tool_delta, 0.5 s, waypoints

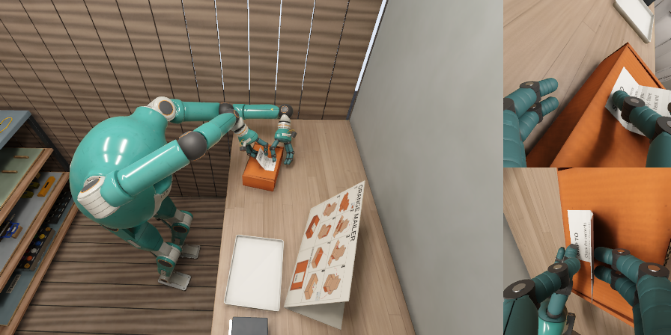R 41 912 878, 58 81 -11, -79 59 19, 14, tips 0 -16 145, 12 15 146, -12 15 146. L 127 962 886, -12 59 -80, -82 -51 -26, 59, tips 0 37 145, 12 -39 147, -12 -40 147. Base. Camera 1030, -1 75 66, 100 1 0

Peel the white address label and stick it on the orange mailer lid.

R497504527511503503502t500499500i500501500m500501500 L495494503500500500505t500505500i500500500m500499500 B500500500
